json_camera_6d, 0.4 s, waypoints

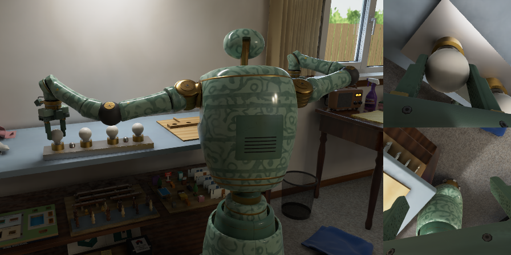R 539 -156 1798, -2 96 28, 98 7 -20, 110. L -568 33 1401, -1 96 29, 63 -22 74, 51. Base. Camera 522, 1 -96 -28
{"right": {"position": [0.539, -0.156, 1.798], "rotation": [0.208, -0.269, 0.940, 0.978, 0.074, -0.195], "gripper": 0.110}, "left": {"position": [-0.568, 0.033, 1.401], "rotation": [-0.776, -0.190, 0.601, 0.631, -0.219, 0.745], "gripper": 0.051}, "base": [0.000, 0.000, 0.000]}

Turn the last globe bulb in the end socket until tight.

{"right": {"position": [0.539, -0.156, 1.798], "rotation": [0.208, -0.269, 0.940, 0.978, 0.074, -0.195], "gripper": 0.110}, "left": {"position": [-0.568, 0.033, 1.401], "rotation": [-0.766, -0.193, 0.614, 0.643, -0.218, 0.734], "gripper": 0.062}, "base": [0.000, 0.000, 0.000]}
